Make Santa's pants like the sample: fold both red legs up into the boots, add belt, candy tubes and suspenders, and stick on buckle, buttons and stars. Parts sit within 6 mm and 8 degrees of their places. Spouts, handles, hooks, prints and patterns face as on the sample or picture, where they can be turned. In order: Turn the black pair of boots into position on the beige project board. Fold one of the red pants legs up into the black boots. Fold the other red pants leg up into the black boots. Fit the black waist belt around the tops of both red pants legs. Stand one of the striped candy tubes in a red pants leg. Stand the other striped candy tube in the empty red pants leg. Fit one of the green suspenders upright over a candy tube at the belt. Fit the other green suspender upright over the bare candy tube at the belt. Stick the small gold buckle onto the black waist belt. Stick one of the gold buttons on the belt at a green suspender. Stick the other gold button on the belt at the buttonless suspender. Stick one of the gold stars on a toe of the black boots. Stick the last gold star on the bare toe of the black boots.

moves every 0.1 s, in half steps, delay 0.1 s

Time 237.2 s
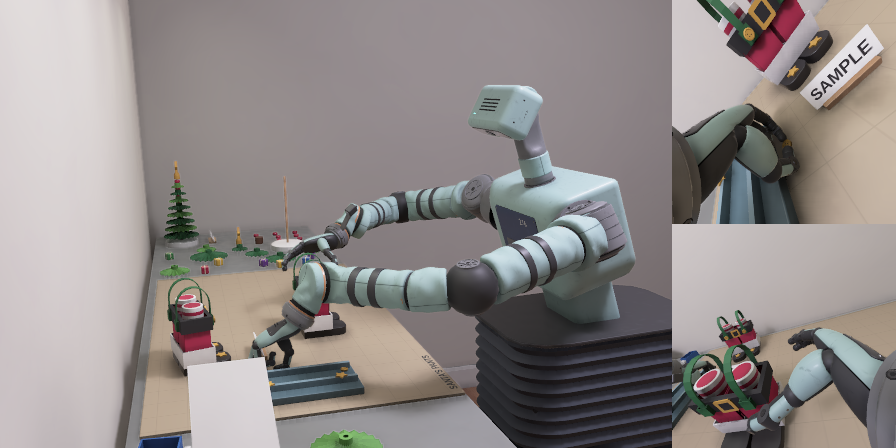C512 R481601632491545411401502510080t513480598i518599598m503599600e545587733 L465633551498600499596502526003t515472590i515450591m506463555e555584524

L504496500499500508500
L506496501497500512500e506500492
L506496501496500514500
L508496501496500514500
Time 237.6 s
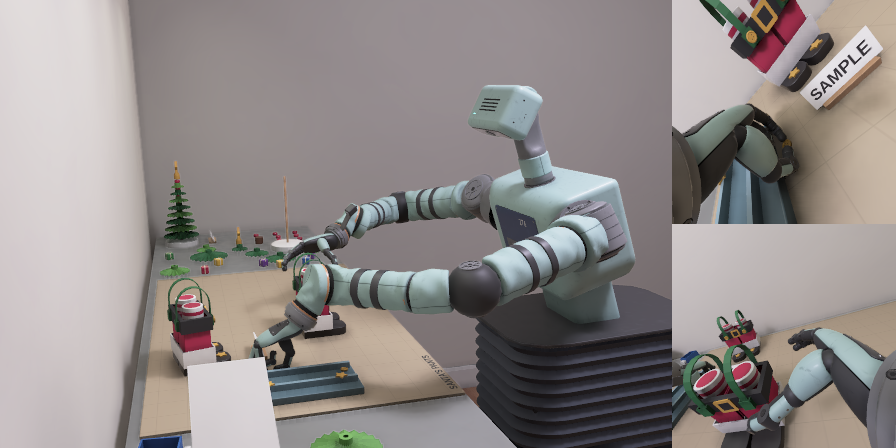C512 R481601632492545411401502510080t513480598i518599598m503599600e545587733 L465633551492600498596509526003t515471590i515449591m506463554e557584521

L508496501496500514500
L508494501498500510500
L506492501i501505498
L506492501499500502500
